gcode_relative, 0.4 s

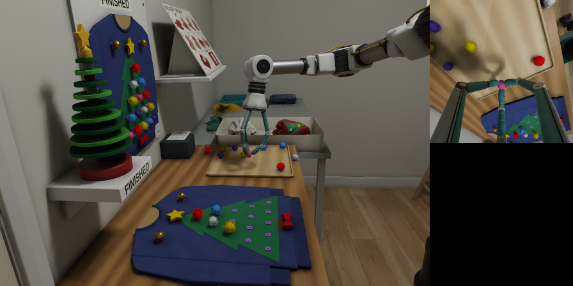R 536 -308 894, 13 22 -97, -51 85 13, 16, tips 0 -14 199, 13 7 199, -13 8 199. Base. Camera 466 717 1281, 17 -93 -32, -98 -16 -6

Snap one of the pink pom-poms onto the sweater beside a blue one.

G91 G1 X5.3 Y92.9 Z1.1 A0.4 B0.2 C-0.5 S1.4
